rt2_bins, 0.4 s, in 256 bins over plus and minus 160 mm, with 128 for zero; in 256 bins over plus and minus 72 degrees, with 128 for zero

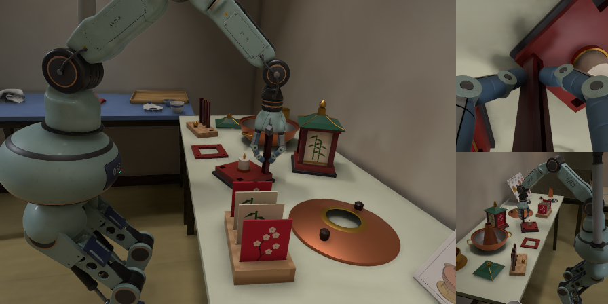R 529 -74 81, 1 0 -100, -70 71 -1, 16, tips 0 -15 146, 14 8 146, -14 8 147. Base. Camera 336 -851 411, 9 92 -37, 100 -7 5

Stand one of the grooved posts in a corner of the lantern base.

0 128 128 112 128 128 128 255 128 128 128 128 128 128 128 128 128 128 128 128
